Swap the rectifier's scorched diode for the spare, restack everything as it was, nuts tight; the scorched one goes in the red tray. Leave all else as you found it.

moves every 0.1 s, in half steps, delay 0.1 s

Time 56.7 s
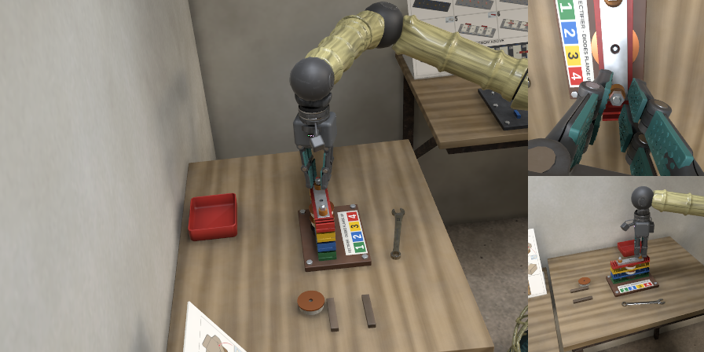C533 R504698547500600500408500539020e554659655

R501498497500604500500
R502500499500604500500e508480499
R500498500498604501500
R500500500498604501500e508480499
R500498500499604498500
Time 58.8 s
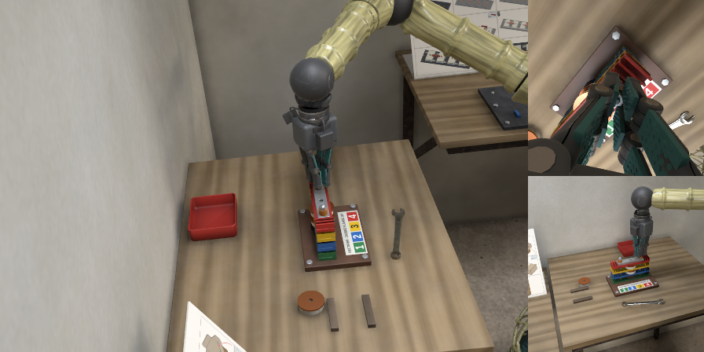C533 R504698547500600500589500545007e560644653

R500498500502420499500
R500498500502400499500e488526502
R500498500501394502500
R500498500501394502500e489526504
R500498500501396502500
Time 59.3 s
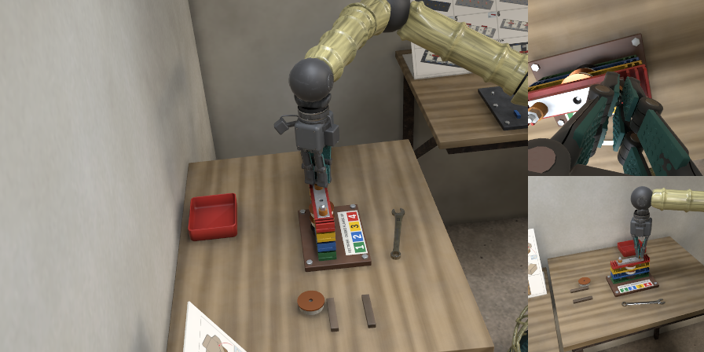C533 R504698547500600500539500592007e558649654

R500498500500396500500e490526502
R500498500500396500500
R500498500501396502500e490526502
R500498500501396502500
R500498500501394502500e491520499
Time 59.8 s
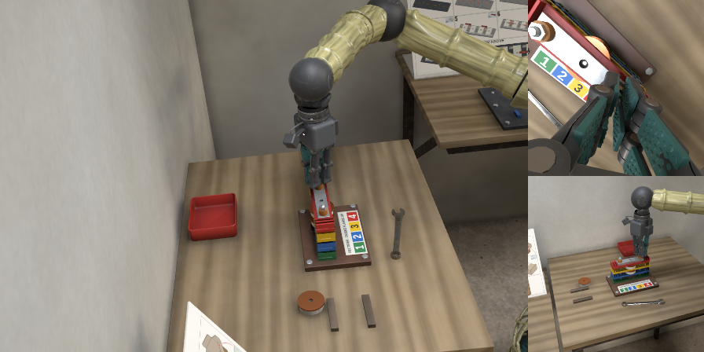C533 R504698547500600500445500583007e555656655

R500498500501396502500
R500498500501396502500e490522497
R500498500501394502500
R500498500501396502500e493518498
R500498500501396502500
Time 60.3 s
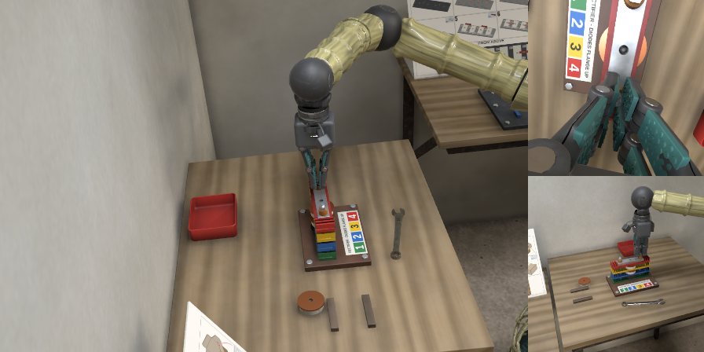C533 R504698547500600500400500499007e553661655

R500498500501394502500e493518498
R500498500501396502500
R500498500501396502500e492518496
R500498500501394502500
R500498500501394502500e492520496
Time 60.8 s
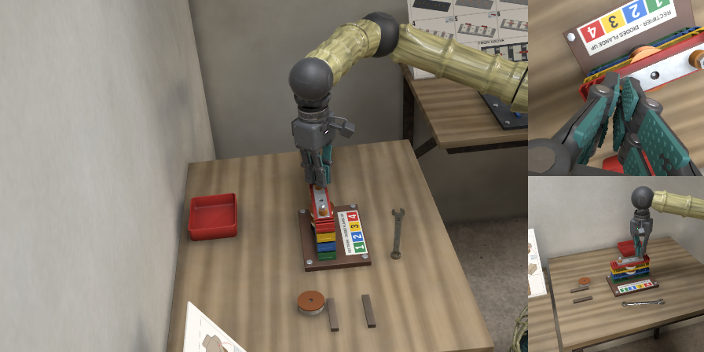C533 R504698547500600500446500416007e552666654

R500498500501396502500
R500498500501396502500e495516498
R500498500501396502500
R500498500501396502500e495514498
R500498500501398502500
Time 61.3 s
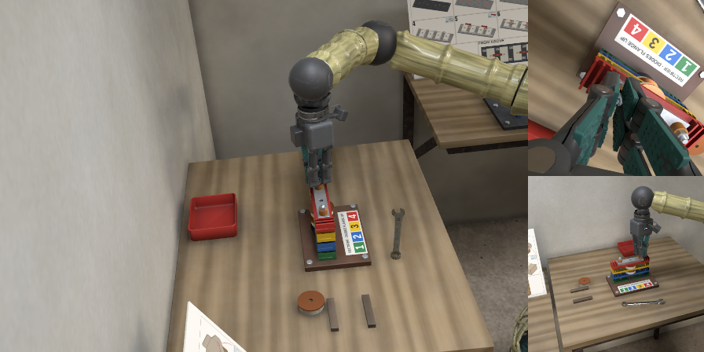C533 R504698547500600500541499409007e550670654

R500498500501418502500e494514496
R500498500501458502500
hold
hold
R500500500500502500512
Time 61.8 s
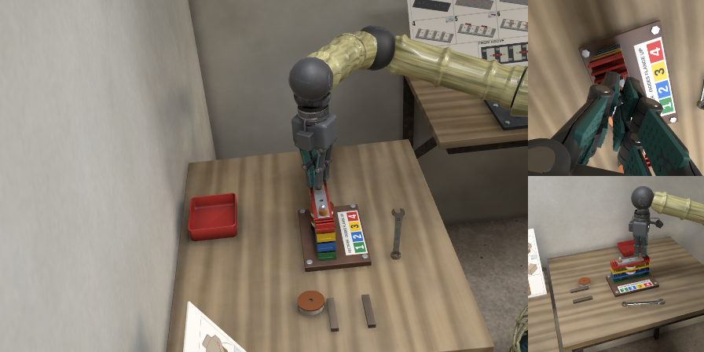C533 R504698547500600500584500446006e549673653

hold
hold
hold
R501498497501504502500
R501498497500538500500
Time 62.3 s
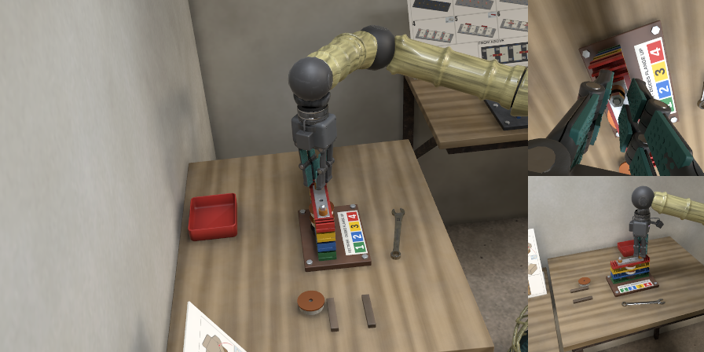C533 R504698547500600499584500445019e549673653

R502500499500578500500e505486502
R502500499500598500500e505486502
R502498499499602498500e504484500
R500498500499604498500e504484500
R500498500500604500500e504486500
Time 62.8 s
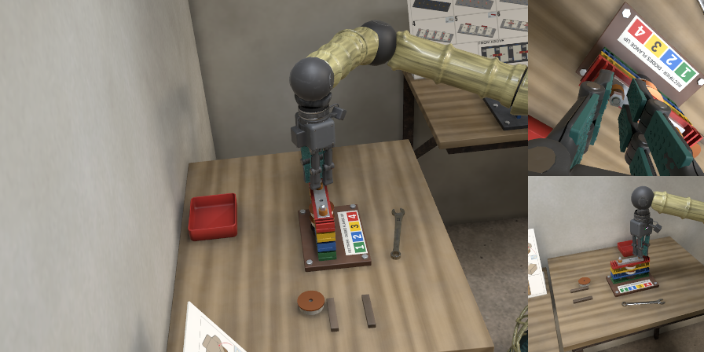C533 R504698547500600500531500405019e550670654

R500498500500606500500
R501500497500604500500e504484500
R501498497500604500500
R502500499498604501500e504486500
R502498499498606501500
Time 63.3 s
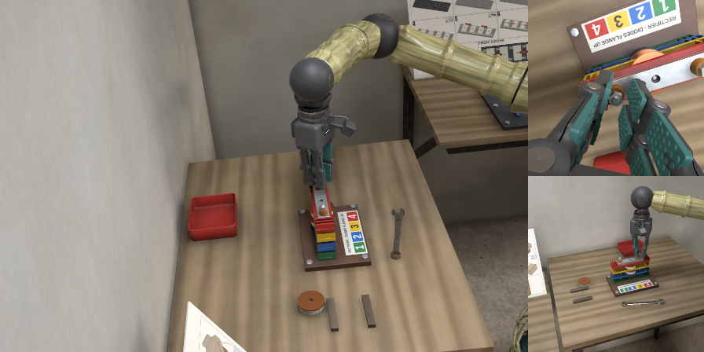C533 R504698547500600500437500422019e552665654

R500498500499606498500e507482502
R500498500499606498500
R499500498500604500500e507482502
R502498499500604500500
R502500499500604500500e506484500
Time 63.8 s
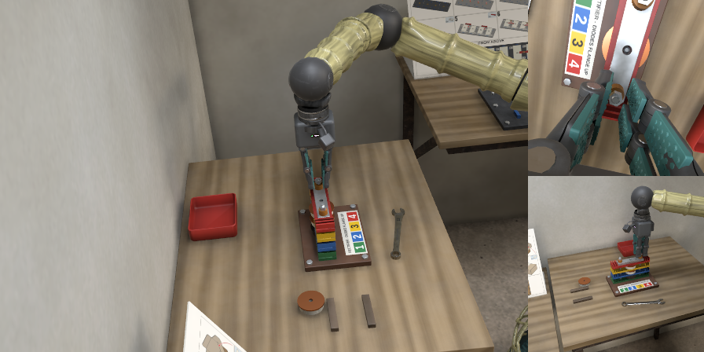C533 R504697547500600500400500510019e554660654

R500498500498604501500
R499500498498606501500e506482500
R502498499499606498500
R501500497499604498500e508480497
R500498500500604500500
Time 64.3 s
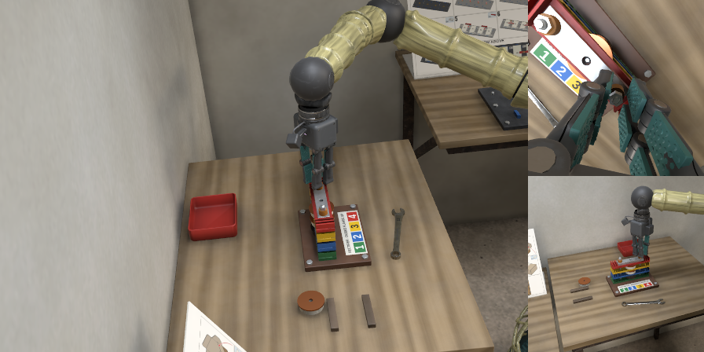C533 R504697547500600500454500589019e556654654

R500498500500604500500e510478498
R502498499498604501500
R500500500498606501500e510478498
R500498500499606498500e508480497
R499498498499604498500
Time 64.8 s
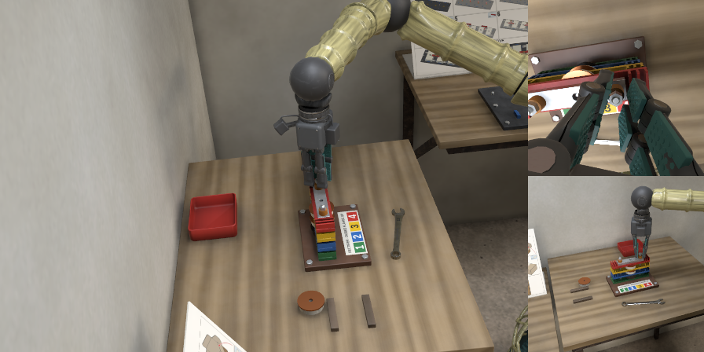C533 R504697547500600500549500587019e559648654

R501500497500584500500e509478497
R502498499500544500500
hold
R500500500
hold
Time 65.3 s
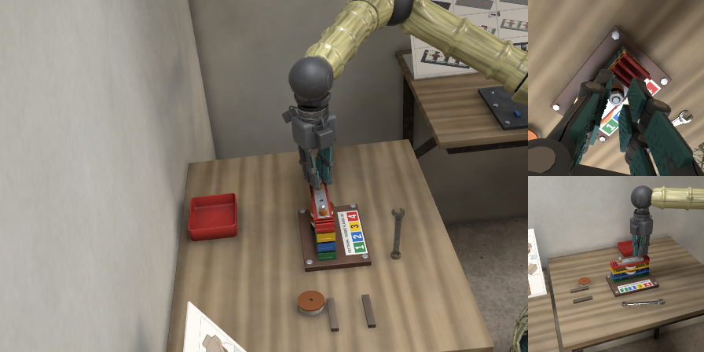C533 R504697547500600500589500545019e560644653

hold
R500500500501500502481
hold
hold
hold
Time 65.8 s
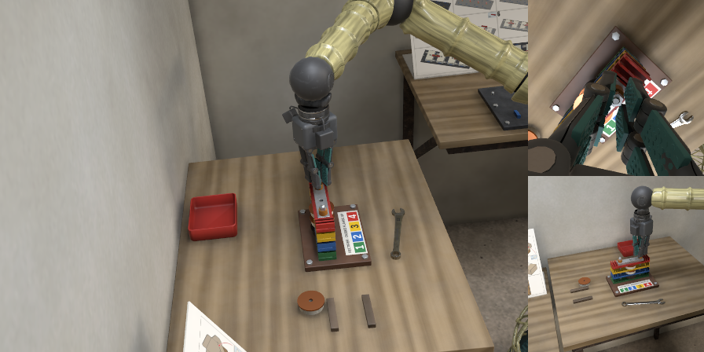C533 R504697547500600500589500545008e560644653

R500498500500494500500
R500498500500460500500e494512502
R500498500500420500500
R500498500500400500500e489526504
R500498500500396500500e486530503
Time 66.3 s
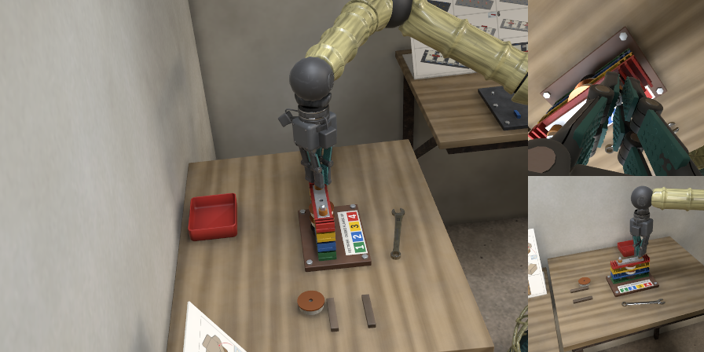C533 R504697547500600500572500570007e559646654

R500498500500396500500e488526502
R500496500501396502500e490524502
R502496499501396502500
R500496500501396502500e492520501
R500496500501396502500e489524500
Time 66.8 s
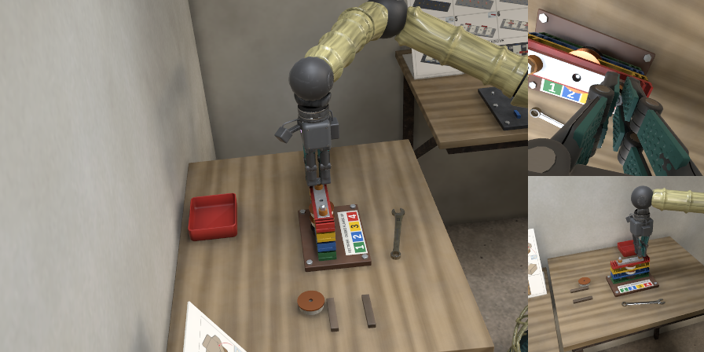C533 R504697547500600500481500598007e557653654

R500496500501396502500
R500496500501396502500e493516498
R502496499501396502500e491522499
R500496500501396502500
R500496500501396502500e493518498
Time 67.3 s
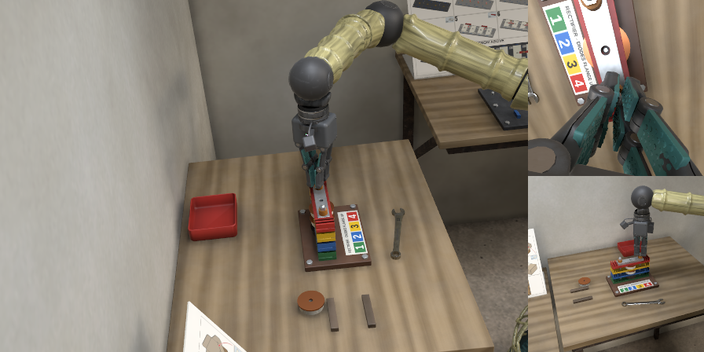C533 R504697547500600500408500538007e554659655

R500496500501396502500e490522497
R500496500501396502500
R500494500501396502500e493518498
R500494500501396502500
R500494500501396502500e496514500
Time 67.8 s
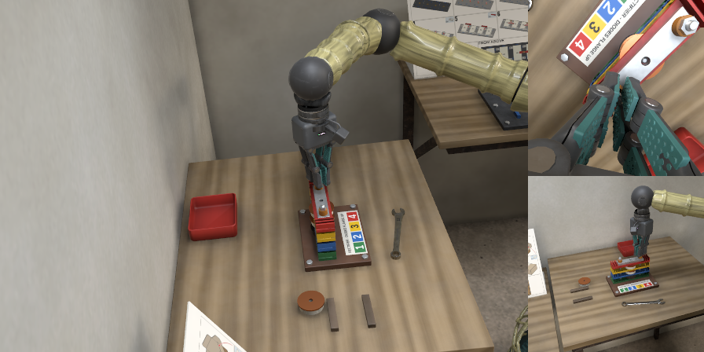C533 R504697547500600500417500444007e552664654

R500494500501396502500e492518495
R500494500501396502500
R500494500501396502500e495512498
R500494500501396502500
R500494500501396502500e494514496
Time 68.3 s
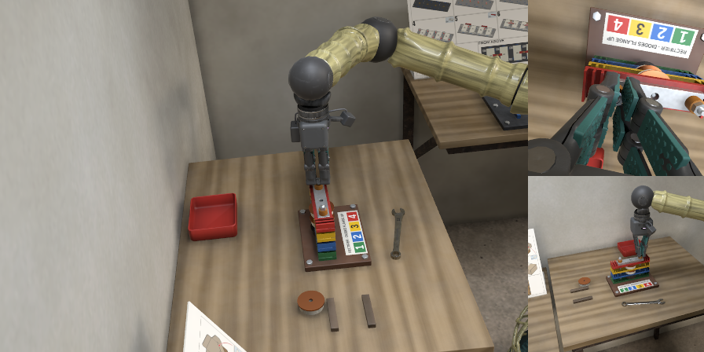C533 R504697547500600500501500400007e550669654

R502496499501398502500
R501502497502426499500e497510497
R502500499500468500500
R502500499500494500500
hold
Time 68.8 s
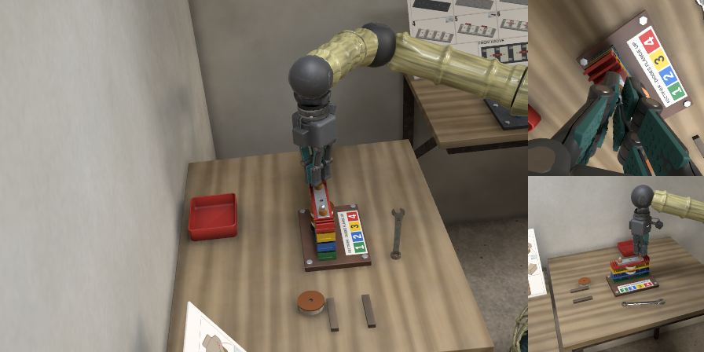C533 R504697547500600500567500426007e550671653

hold
hold
hold
R501498497
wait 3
R503482501500502500500e504482499
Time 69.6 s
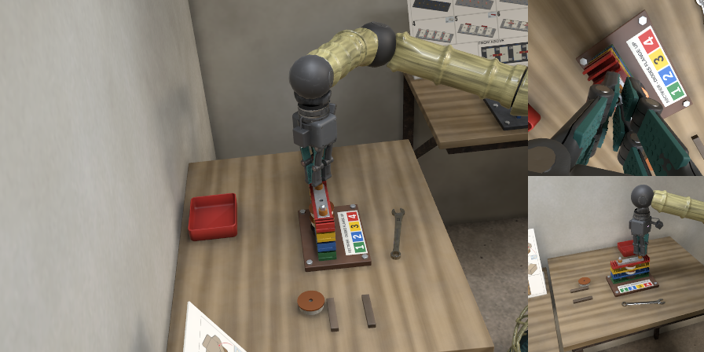C533 R504696547500600500567500425007e550671653

R508468505500510500500e515456505
R533466520500542500500e527456528
R556478537500576500500e534472547
R562498546500592500500e536490557
R561516544499596498500e536498557
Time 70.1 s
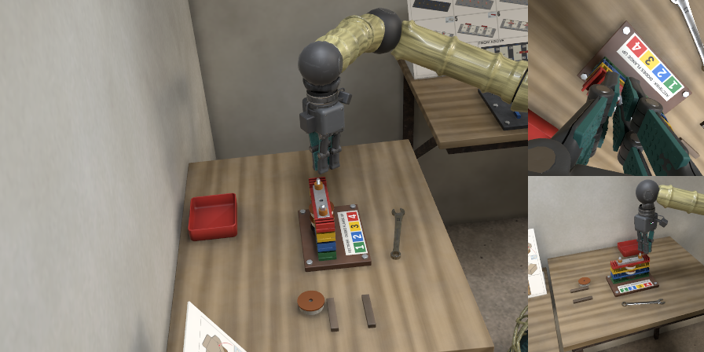C533 R511690551499600500541500409007e555663659

R557534539499596498500e535502555
R554548538499596498500e533512554
R550556537499596498500e532514552
R549558535499594498500e533514550
R551556534499596498500e534514547
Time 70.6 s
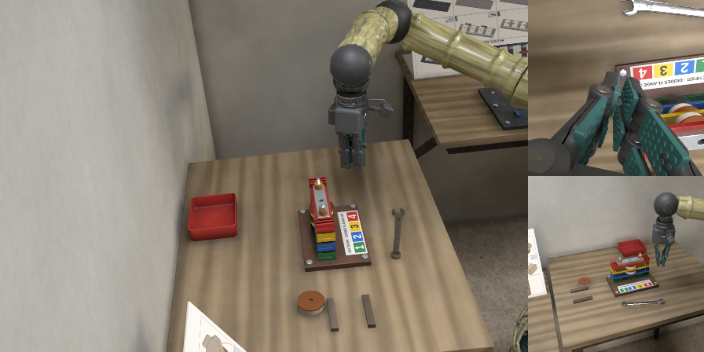C533 R526701562499600500454500411007e564665674

R551556534499596498500e534518547
R549556535499594498500e534518545
R549556535499594498500e535518543
R548554533500594500500e534520541
R538552527500574500500
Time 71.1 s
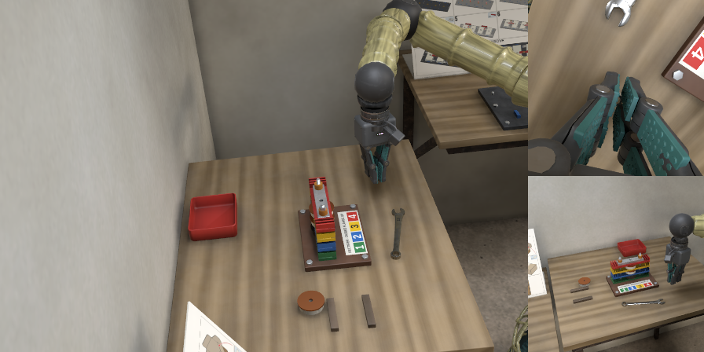C533 R540716572500600500402500481007e574670687

R525550516499550498500
R514540508499526498500
R505526502500510500500
R500512500
hold
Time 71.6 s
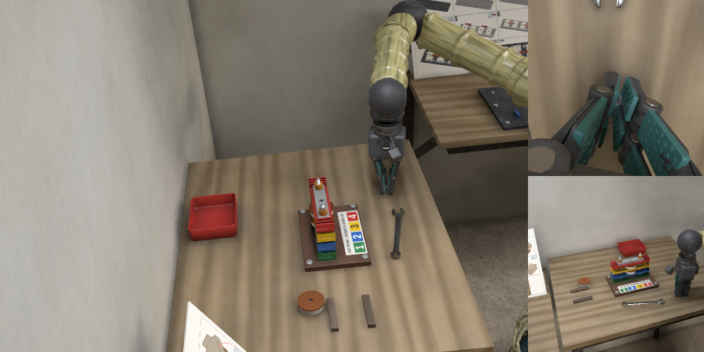C533 R546728577500600500403500523007e578674692

hold
R499500498500498500516
hold
hold
hold
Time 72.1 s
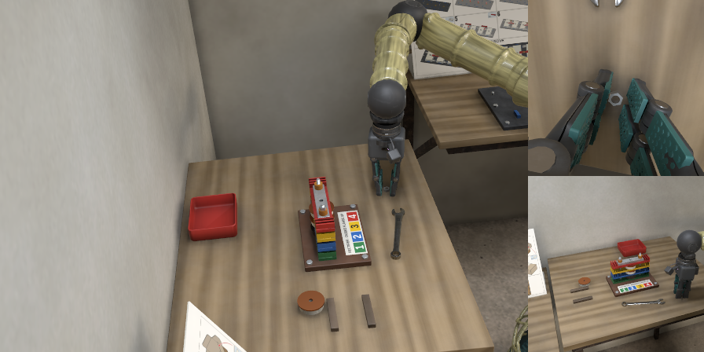C533 R546729577500600500403500522022e578674692

R502500499
R502484499500502500500
R498466494500508500500
R482450475500540500500e480476473
R466444453500578500500e466458453
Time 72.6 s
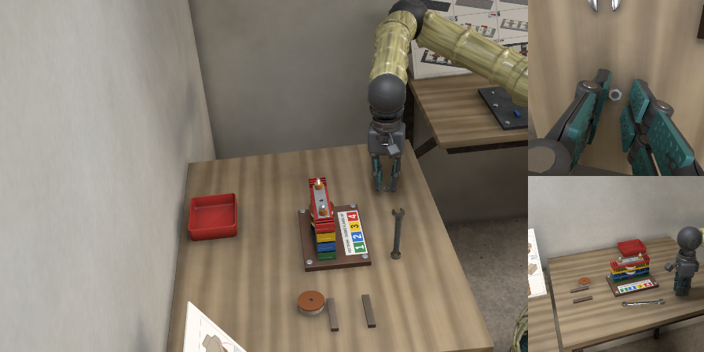C533 R545724576500600500404500529023e578672692

R456444439500598500500e459450441
R456442437500604500500e462444437
R454442438500606500500e468440435
R452442439498606501500e474440435
R453444436498606501500e476444434
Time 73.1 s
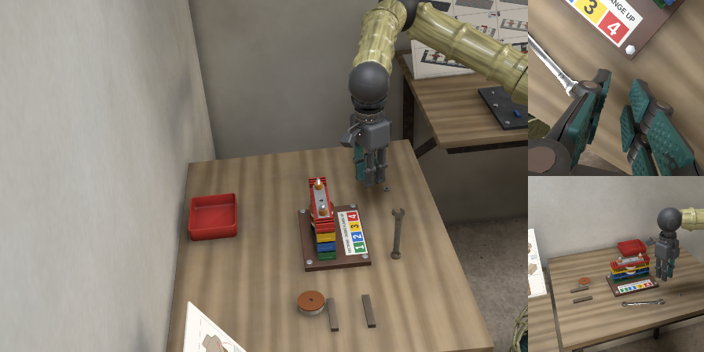C533 R533708560500600501466500594023e568658676

R454442438498606501500e479442431
R454444438500606500500e485438431
R454442438498606501500e488438428
R453452436498606501500e489444425
R450466433498606501500e489448419
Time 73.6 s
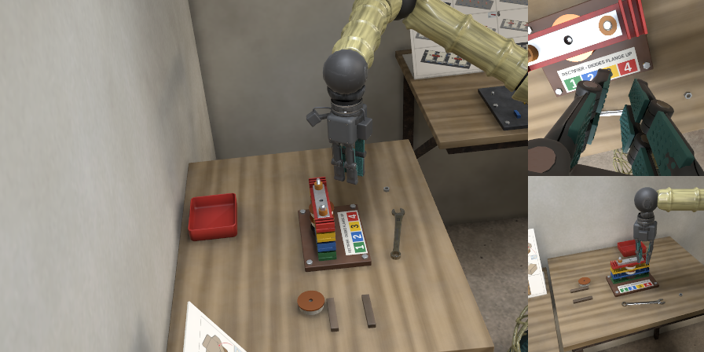C533 R520692543501600500562500579023e563642656

R444486429501604502500e488456415
R446502428501600502500e485464414
R457510441498582501500e487476430
R468510459498558501500e493486451
R484506480499532503500e497492475
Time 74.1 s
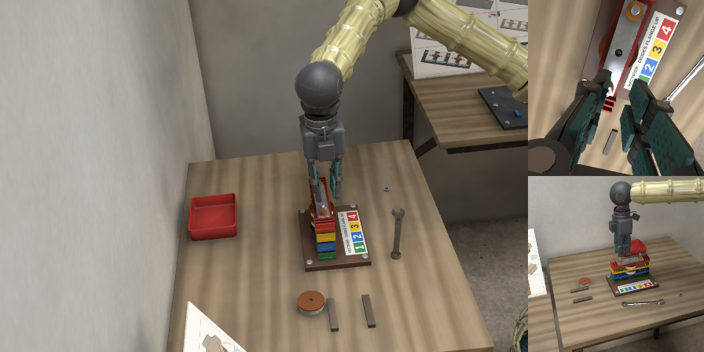C533 R506691525501600500600499503023e560631634

R495502493
hold
hold
hold
hold
R502514499
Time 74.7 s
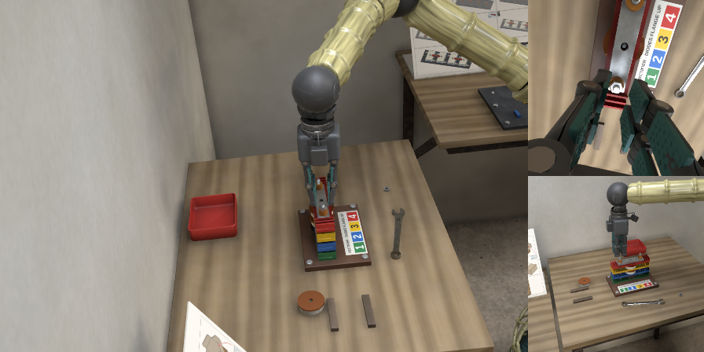C533 R505691524500600500600500494023e559630631

R500530500
R500534500
R500526500e492514503
R502514499
hold
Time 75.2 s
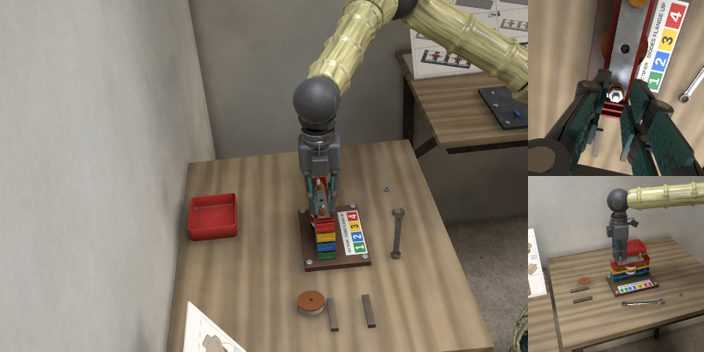C533 R505697524500600500600500494023e558632631

hold
hold
R500500500500500500477
hold
hold
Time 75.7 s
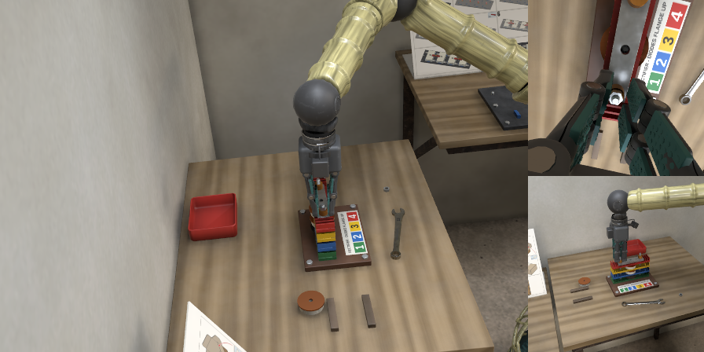C533 R505698524500600500600500494010e558633631

hold
hold
hold
R501500497500462500500
R501500497500424500500e486526507
R501502497500416500500
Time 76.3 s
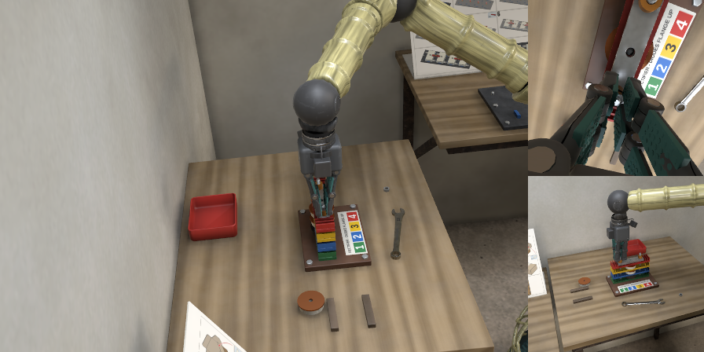C533 R505698524499600500599501513009e558633632

R501502497500420500500e484530508
R499502498500424500500
R501500497500424500500e487526505
R501500497500424500500
R501500497500422500500e489526504
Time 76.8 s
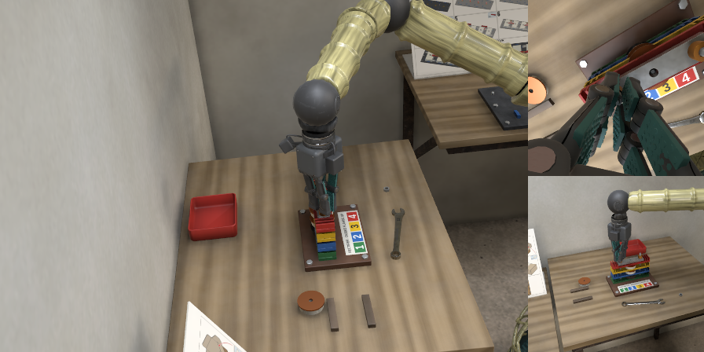C533 R505698524500600500566500575007e554640634

R501500497500408500500
R501500497500392500500e484534504
R501500497500388500500
R501500497500392500500e486532503
R501500497501396502500
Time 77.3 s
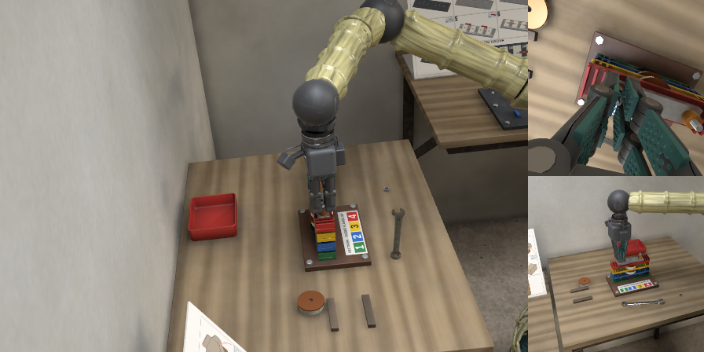C533 R505698524500600500482500598007e551647635

R501500497500398500500e488528502
R501500497500398500500e487530500
R501500497500396500500e490526502
R501500497500396500500e489526500
R501500497501398502500e489526500
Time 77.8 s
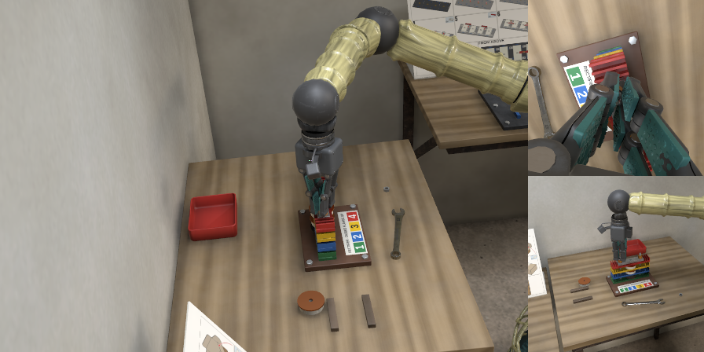C533 R505698524500600500409500541007e548654635

R501500497501398502500
R501500497500398500500e491524499
R501500497500396500500
R501500497500396500500e491526499
R501500497501398502500
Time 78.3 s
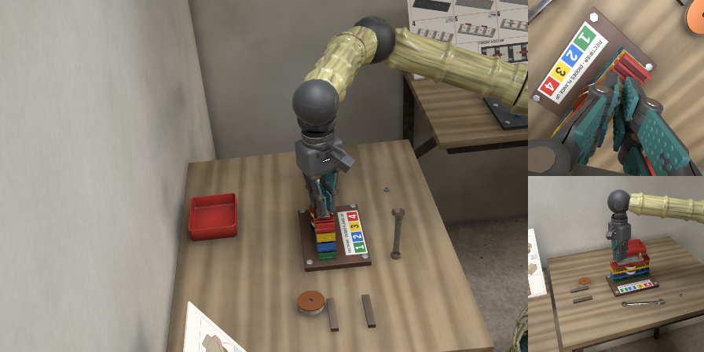C533 R505698524500600500414500448007e546660635

R501498497501398502500e493522498
R502498499500396500500
R502498499500396500500e493522498
R502498499500396500500
R501498497500398500500e494518496
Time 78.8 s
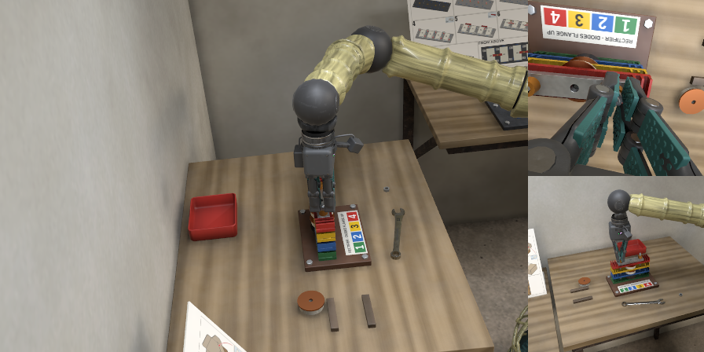C533 R505698524500600500494500400007e544666635

R501498497501398502500e494518496
R502498499500398500500e494518496
R502498499500398500500e495518498
R502498499501404502500
R502498499500438500500e497508497
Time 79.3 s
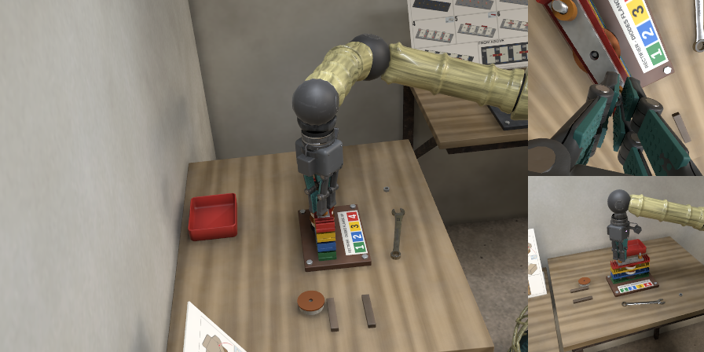C533 R505698524500600500579500438007e542671634

R502498499500476500500
hold
hold
R502498499500500500512
hold
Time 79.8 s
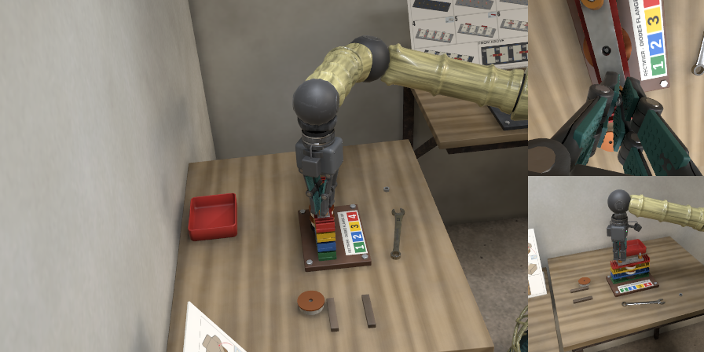C533 R505698524500600500589500454007e542672634

hold
hold
R500500500500506500500
R500500500500538500500e500498500
R499500498500576500500
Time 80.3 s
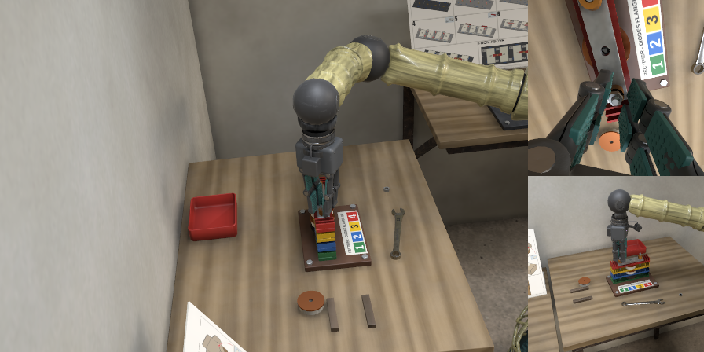C533 R505698524500600500586500450019e542672634

R501500497499598498500e504484500
R502498499499604498500e505486502
R500498500500604500500e505484502
R500500500500604500500e505482502
R502500499500606500500e505482502
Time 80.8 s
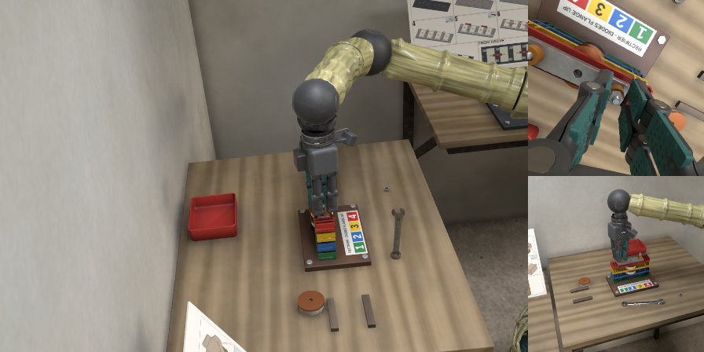C533 R505698524500600500512500401019e543668634

R500500500500606500500
R500498500498604501500e507478502
R502498499498604501500e505486502
R500500500499604498500
R499500498499604498500e506480500
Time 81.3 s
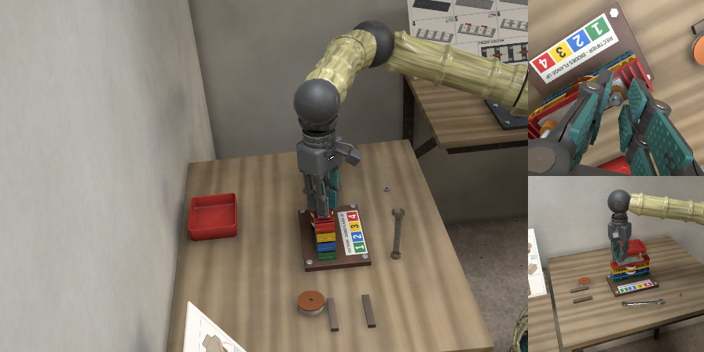C533 R505698524500600500423500436019e545663635

R501498497500604500500
R502498499500604500500e509478501
R502498499500604500500e507482502
R500500500500606500500
R500498500498606501500e509476501
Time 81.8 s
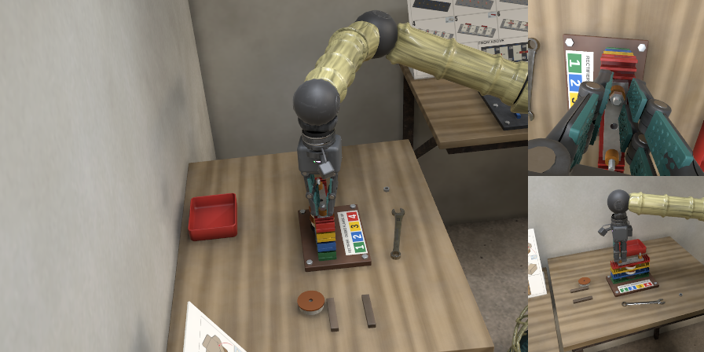C533 R505698524500600500404500529019e547657635

R502498499498604501500
R500500500499604498500e510478498
R499500498499606498500e509478497
R499500498500604500500e510476498
R500498500500604500500
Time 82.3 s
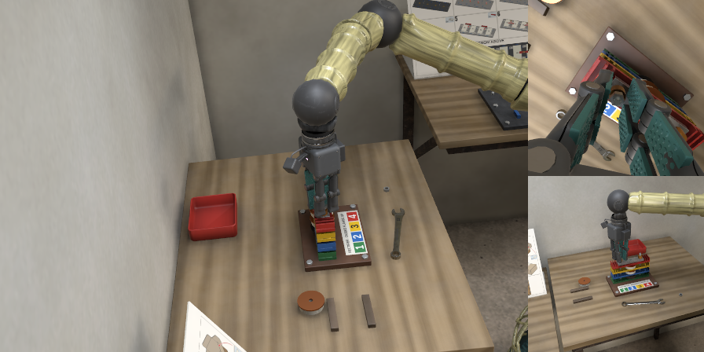C533 R505698524500600500472500596019e550650635

R502498499498606501500e513472500
R502498499498606501500
R500500500499604498500e513472495
R500500500499604498500e512474493
R499500498500586500500
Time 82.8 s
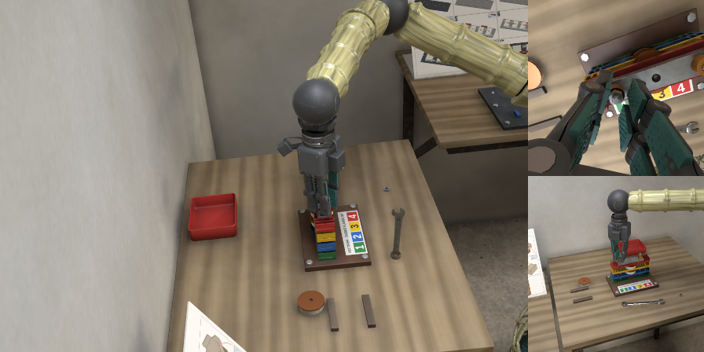C533 R505698524500600500565500576019e553642634

R502498499500544500500
hold
hold
hold
hold
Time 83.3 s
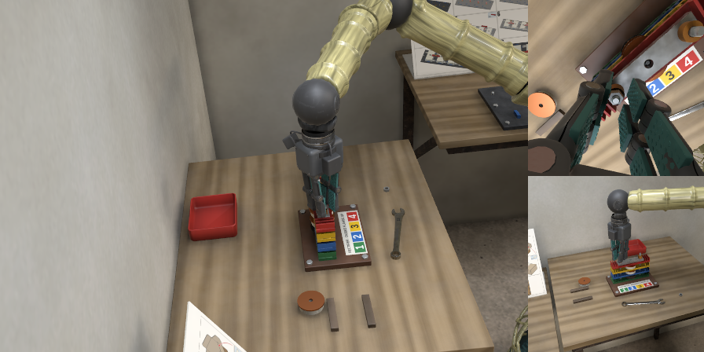C533 R505698524500600500584500554019e555638633

R500500500500500500481
hold
hold
hold
R501498497500494500500e496506501
R501498497500460500500e491518503
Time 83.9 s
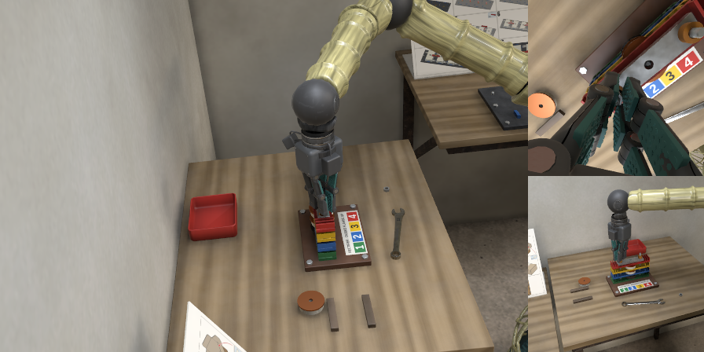C533 R505698524500600500584500554007e555638633

R501498497501420502500
R501498497501400502500e486532507
R501498497500396500500
R502498499500394500500e485534506
R501498497500394500500
